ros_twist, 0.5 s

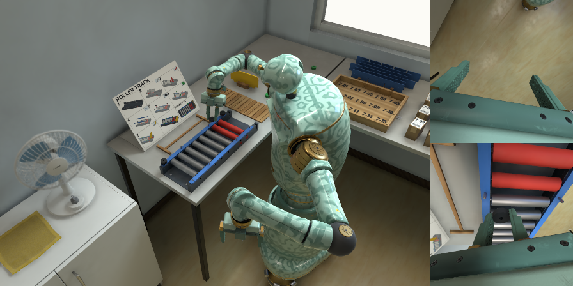R 407 -263 926, 14 28 -95, -90 43 0, 29. L 362 443 968, 1 -1 -100, -97 25 -1, 110. Base. Camera 450 1054 1998, -3 -73 -69, -100 8 -5

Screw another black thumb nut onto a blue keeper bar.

right_twist: {linear: {x: 0.089, y: 0.258, z: 0.002}, angular: {x: 0.01, y: 0.00, z: 0.37}}
right_gripper: {position: 0.000}
left_twist: {linear: {x: 0.000, y: 0.000, z: 0.000}, angular: {x: 0.00, y: 0.00, z: 0.00}}
left_gripper: {position: 0.110}
cmd_vel: {linear: {x: 0.000, y: 0.000}, angular: {z: 0.000}}
